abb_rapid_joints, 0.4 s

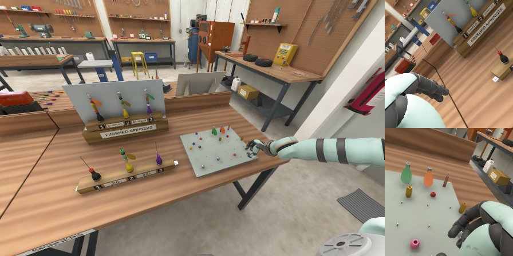R joints 18 106 -44 116 40 -25 119, 445 -452 67, 23 35 -91, 84 -55 -1, 14, tips 14 21 91, 14 58 91, 5 36 62. L joints -35 84 80 132 130 -105 64, 307 400 318, 0 0 -100, -100 0 0, 81, tips 13 10 103, 18 -89 104, 3 -90 105. Torso joints 227. Base. Head -20 32. Camera 152 -31 550, 72 -29 -63, -34 -94 5
T_ROB_R: MoveAbsJ [18.5,106.5,-44.5,115.7,40.4,-24.8,119.4], vmax, fine, tool0;
T_ROB_R: g_MoveTo 13.8;
T_ROB_R: Set_thumb [14.1,20.6,90.8];
T_ROB_R: Set_index [14.2,57.6,91.4];
T_ROB_R: Set_middle [5.4,36.3,62.3];
T_ROB_L: MoveAbsJ [-35.3,83.9,80.1,132.3,130.3,-104.5,64.2], vmax, fine, tool0;
T_ROB_L: g_MoveTo 80.6;
T_ROB_L: Set_thumb [12.7,10.3,103.3];
T_ROB_L: Set_index [17.8,-89.0,104.3];
T_ROB_L: Set_middle [3.5,-89.5,105.3];
Set_torso [227.4];
Set_base [0.0,0.0,0.0];
Set_head [-20.2,31.6];

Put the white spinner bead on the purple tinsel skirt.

T_ROB_R: MoveAbsJ [11.2,104.8,-44.8,105.1,27.8,-16.2,127.7], vmax, fine, tool0;
T_ROB_R: g_MoveTo 13.7;
T_ROB_R: Set_index [14.2,57.7,91.3];
T_ROB_R: Set_middle [5.4,36.4,61.9];
Set_base [-0.1,0.0,0.0];
